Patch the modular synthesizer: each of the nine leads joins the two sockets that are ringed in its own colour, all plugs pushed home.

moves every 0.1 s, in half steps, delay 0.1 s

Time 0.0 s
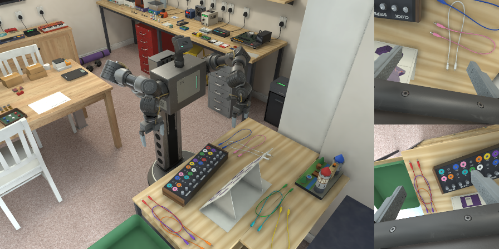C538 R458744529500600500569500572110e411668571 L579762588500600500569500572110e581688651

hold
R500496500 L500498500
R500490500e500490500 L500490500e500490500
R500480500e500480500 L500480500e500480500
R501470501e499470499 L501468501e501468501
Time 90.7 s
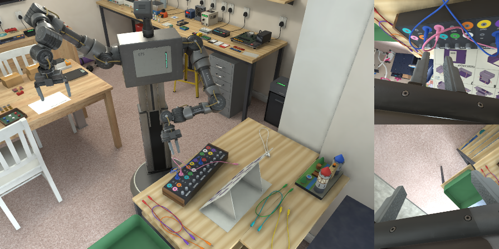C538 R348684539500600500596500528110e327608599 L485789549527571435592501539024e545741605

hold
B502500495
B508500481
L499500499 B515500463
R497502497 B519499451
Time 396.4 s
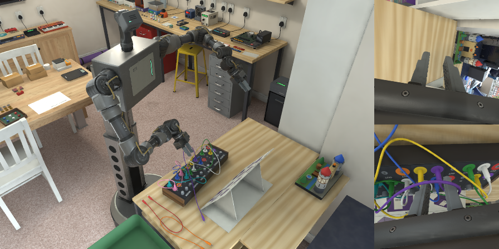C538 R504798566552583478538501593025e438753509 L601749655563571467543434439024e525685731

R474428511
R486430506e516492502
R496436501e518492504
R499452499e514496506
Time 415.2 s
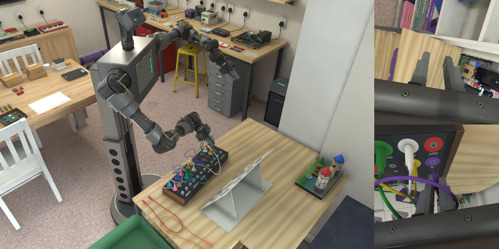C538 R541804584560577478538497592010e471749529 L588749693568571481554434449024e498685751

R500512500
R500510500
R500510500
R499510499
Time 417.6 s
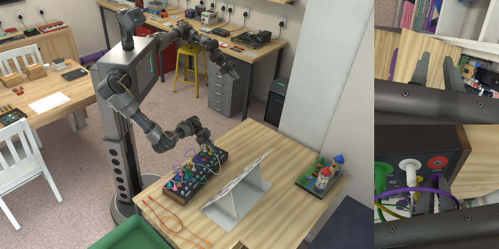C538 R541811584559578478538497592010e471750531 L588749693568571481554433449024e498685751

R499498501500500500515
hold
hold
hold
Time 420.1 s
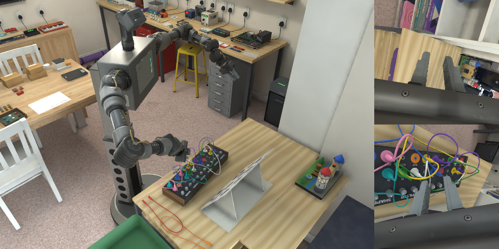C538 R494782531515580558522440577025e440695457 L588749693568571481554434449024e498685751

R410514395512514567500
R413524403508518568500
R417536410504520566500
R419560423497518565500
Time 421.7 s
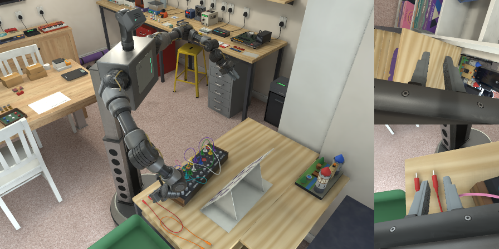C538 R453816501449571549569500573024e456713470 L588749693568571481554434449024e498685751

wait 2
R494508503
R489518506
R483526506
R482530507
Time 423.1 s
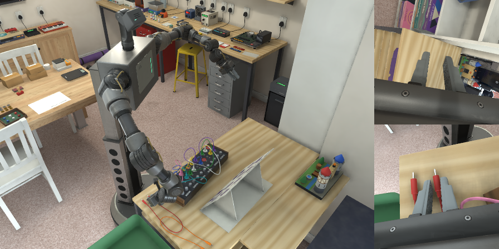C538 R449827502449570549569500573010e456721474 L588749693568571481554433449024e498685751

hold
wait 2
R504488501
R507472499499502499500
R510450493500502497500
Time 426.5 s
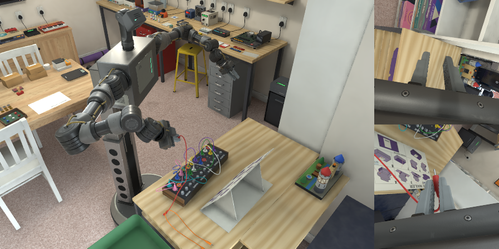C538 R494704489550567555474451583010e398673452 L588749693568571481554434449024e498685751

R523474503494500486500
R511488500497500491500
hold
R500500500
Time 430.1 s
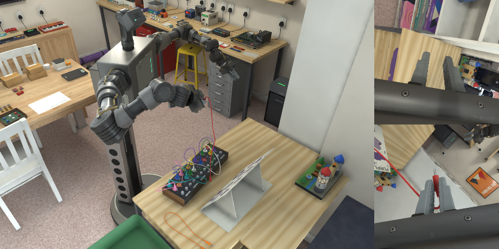C538 R526675525546555570454448572010e438661456 L588749693568571481554434449024e498685751

R576484583501498496500
R576490583501498496500
R577494584501496496500
R577498584499494493500e586484553
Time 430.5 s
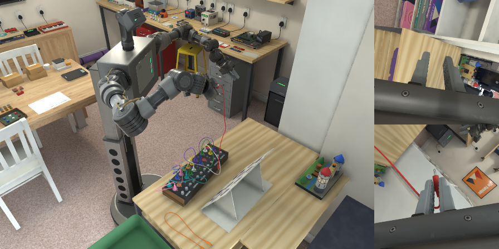C538 R540673540546554571452448571010e458658465 L588749693568571481554434449024e498685751

R579502585494494489500
R579504585493492484500
R579508583492492483500
R579514580490492482500
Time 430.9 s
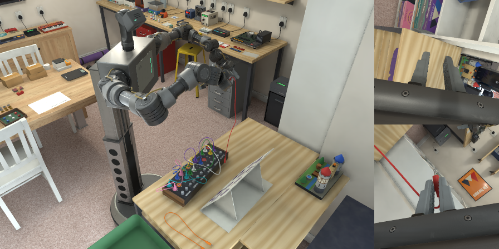C538 R557674558546553572444454569010e476656478 L588749693568571481554434449024e498685751

R579516580490492482500
R577516578490490482500e563492578
R573518577490490482500
R569520573490492482500
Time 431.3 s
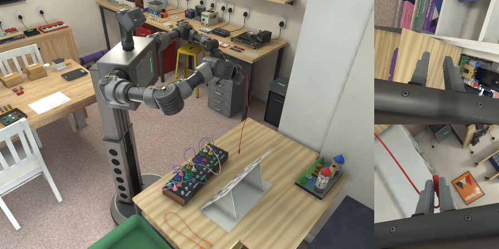C538 R573677575547552571434467567010e490655495 L588749693568571481554434449024e498685751

R563524570492492483500
R559524565490492484500
R553524560492494486500
R545526554496500496500
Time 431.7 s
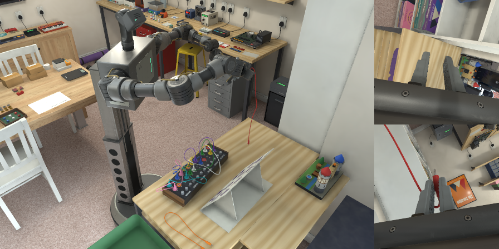C538 R586682591548551571427479565010e499656512 L588749693568571481554434449024e498685751

R539528551500508508500
R532530547503514520500
R525532543504516524500
R518532538504518524500
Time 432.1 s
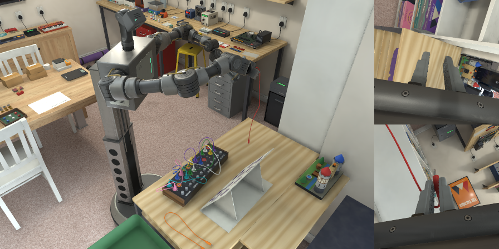C538 R594688601548555569433473569010e504657529 L588749693568571481554434449024e498685751

R514532534504518524500
R510530530504518524500
R508528526504516524500
R508524523504514521500
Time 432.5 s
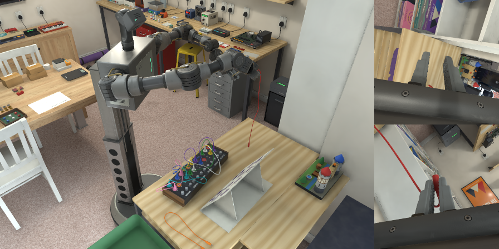C538 R597695609546561565448460575010e506658544 L588749693568571481554434449024e498685751

R506520520503510514500
R503514517501506507500
R503512511e498504521
R501506504e500504511
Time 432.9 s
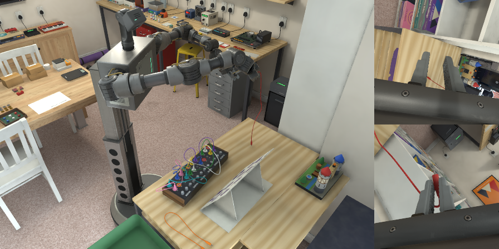C538 R598699613544564563457454577010e506659553 L588749694568571481554433449024e498685751

R501504501e499502507
Re499500501
hold
hold
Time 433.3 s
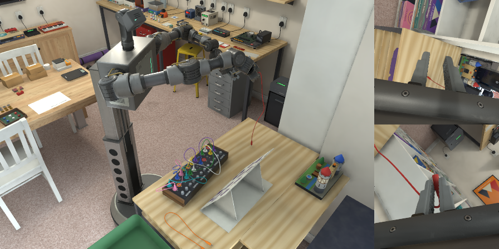C538 R599700613544564563457454577010e506660553 L588749693568571481554434449024e498685751

hold
R499500499
hold
hold
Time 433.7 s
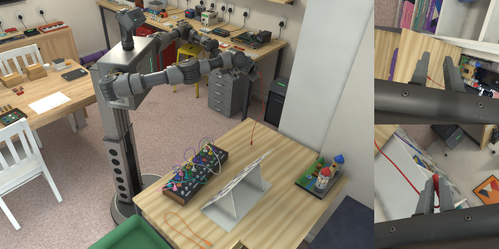C538 R598700614544564563457454577010e506660553 L588749693568571481554434449024e498685751

hold
R487504507497494500500
R474512517494488497500
R459518527490480496500
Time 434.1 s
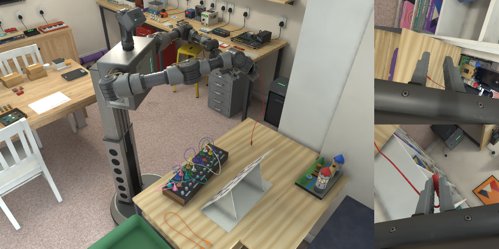C538 R597700615542565563454455577010e506660551 L588749693568571481554434449024e498685751

R446524534490474496500
R439526535489470494500
R438530536489470494500
R438538534487478498500
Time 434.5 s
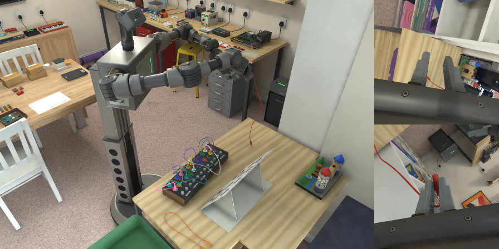C538 R586706621533568565439463570010e506661547 L588749693568571481554434449024e498685751

R436550526486490503500e502508484
R436564518486500506500e502516476
R435576508486506508500e502526473
R438584491489512508500e503540469
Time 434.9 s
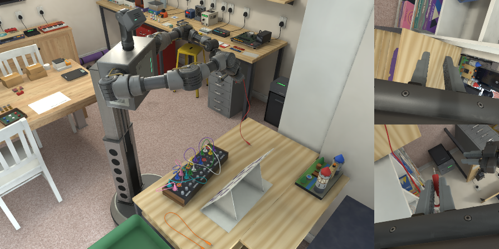C538 R571719627528576558436469571010e507665542 L588749693568571481554434449024e498685751

R439592476490516507500e502550459
R442600459493520507500e499556442
R444604443494522506500
R447598423496520499500
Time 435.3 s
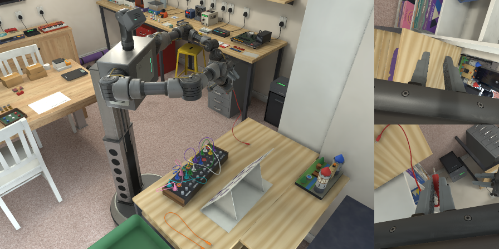C538 R559740619532581550448471581010e506676531 L588749693568571481554434449024e498684751

R454586408499518487500
R463566391503514477500e457564377
R471548382507510470500e440558365
R473542375507508465500
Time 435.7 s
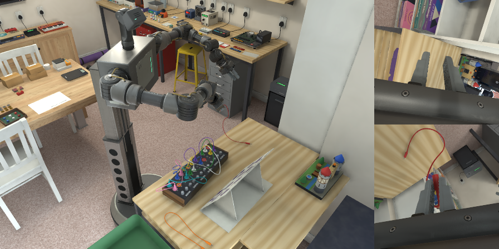C538 R552754601546576546454476585010e498690507 L588749693568571481554434449024e498685751

R473542378507510465500
R467550395502520473500
R462558416496532482500e428574447
R459566442490548496500e463566491
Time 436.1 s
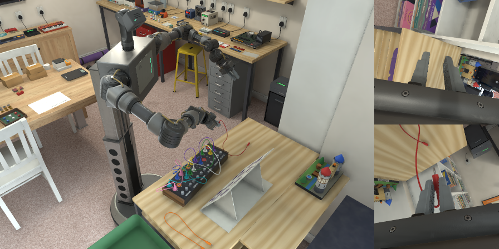C538 R544765575568562539462484591010e480706486 L588748693568571481554434449024e498685751

R456572456487560507500e490568527
R452574469486564511500
R451572476484562510500
R453566478486558508500
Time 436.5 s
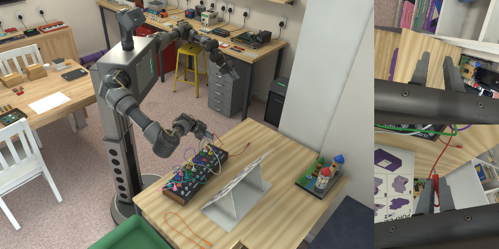C538 R534780567573568502504492600010e476725495 L588749694568571481554434449024e498685751

R453566478489556508500
R461562483490544507500
R475556491493530504500
R489558497
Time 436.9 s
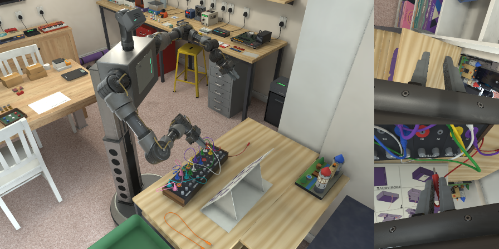C538 R526793563566571475536500593010e465745508 L588749693568570481554433449024e498685751

R497560500499504501500
R500550500
R499534499
R497518500
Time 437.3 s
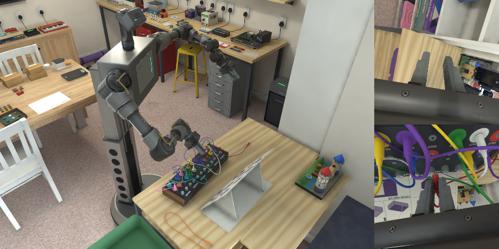C538 R526803563565571473538501593010e472740510 L588749693568571481554434449024e498685751

hold
hold
hold
R500498500500502497500
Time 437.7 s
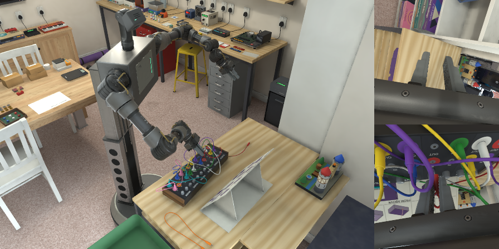C538 R526804563565571473537501593010e473740510 L588749693568571481554434449024e498685751

R499498499497502494500
R500498500497500491500
R500498500496498490500
R501496499497500491500
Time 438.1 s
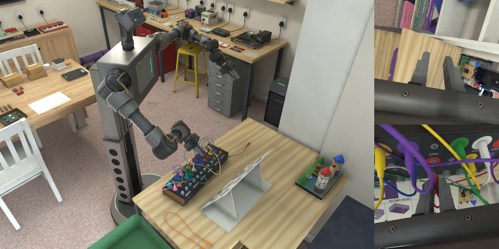C538 R526804563568568472538501593010e476737511 L588749693568571481554434449024e498685751

R501500499497500494500
R499508499
R499514499
R499514499
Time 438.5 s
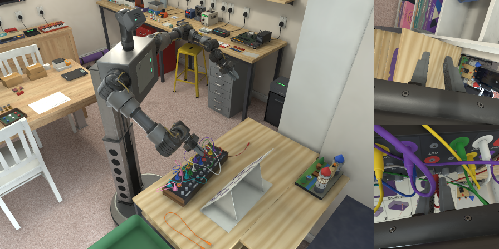C538 R526805563571565471538501593010e479735512 L588749693568571481554434449024e498685751

R500512500
R500512500
R500512500
R500510500
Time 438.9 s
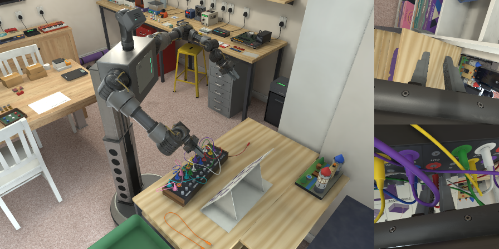C538 R526807563570565471538501593010e480735514 L588749693568571481554434449024e498685751

R500508500
R499508499
hold
hold
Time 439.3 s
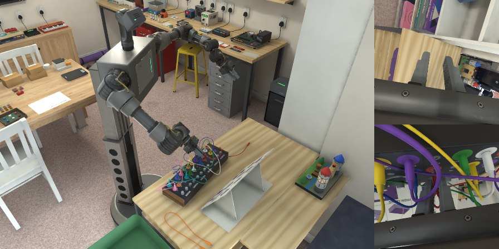C538 R526808563570564470538501593010e480735514 L588749693568571481554433449024e498685751

R500512500
R500520500
R499524499
R499522499
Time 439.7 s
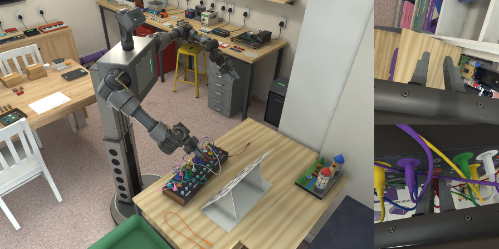C538 R526810563571564470538502592010e481735516 L588749693568571481554433449024e498685751

R499526499
R501526499503498503500
hold
hold
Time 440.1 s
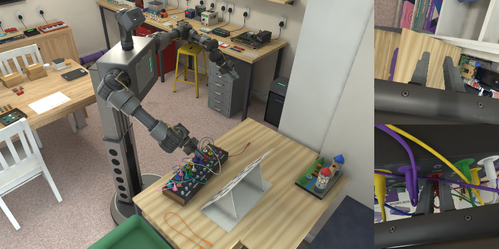C538 R526811563571563469539501592010e482735517 L587749693568570481554433449024e498685751

R500512500
R501504499
R501502499
hold
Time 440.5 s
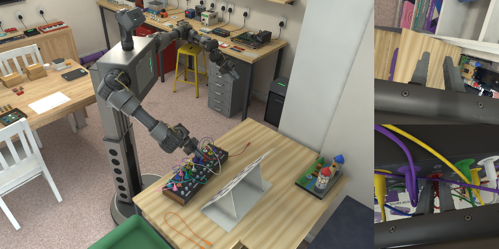C538 R526811563570564469539502592010e481735516 L588749693568571481554434449024e498685751

hold
hold
hold
R500502500501498499515
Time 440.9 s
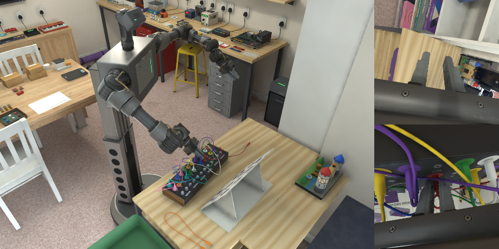C538 R526811563570564470539501592010e481735516 L588749693568571481554433449024e498685751

hold
hold
hold
hold
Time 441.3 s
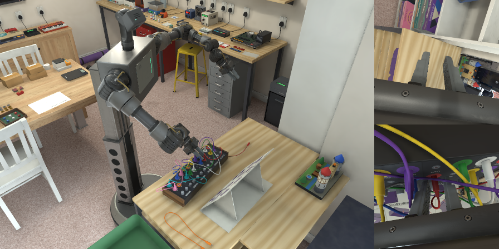C538 R526811564571564470538501592024e481735517 L588749694568571481554433449024e498685751

hold
hold
hold
R492492497
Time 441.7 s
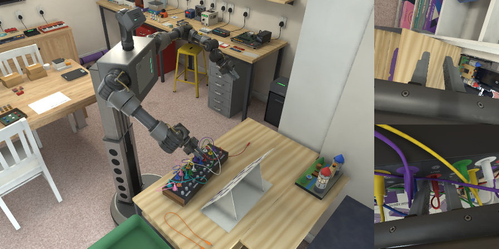C538 R526811564571564470538501592024e481735517 L588749694568571481554433449024e498685751

R477482503
R460468511
R449452519500498500500
R448434524499488501500
